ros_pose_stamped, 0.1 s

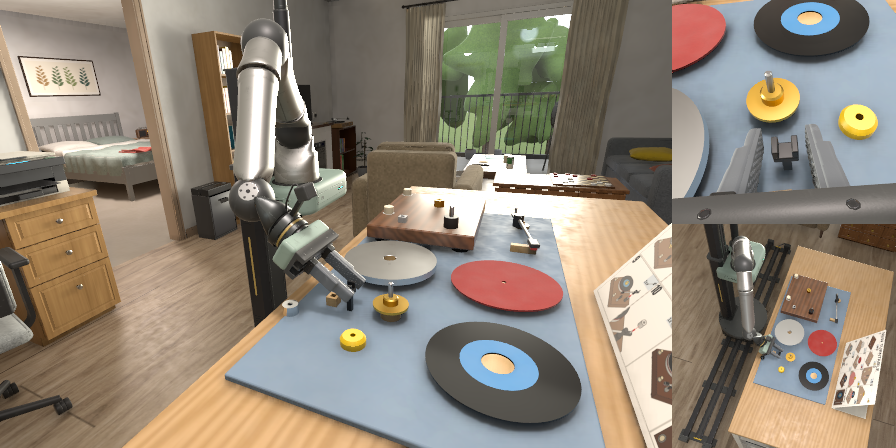R 456 -528 54, 82 -3 -57, -4 -100 0, 34. Base. Camera 665 -998 343, -42 85 -33, 90 43 -4
pose: {position: {x: 0.4560, y: -0.5277, z: 0.0542}, orientation: {x: 0.886, y: -0.017, z: 0.462, w: 0.008}}
gripper: {position: 0.0341}
base: {forward: 0.0000, left: 0.0000, turn_left: 0.000}

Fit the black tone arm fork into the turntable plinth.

pose: {position: {x: 0.4561, y: -0.5277, z: 0.0542}, orientation: {x: 0.887, y: -0.017, z: 0.462, w: 0.008}}
gripper: {position: 0.0252}
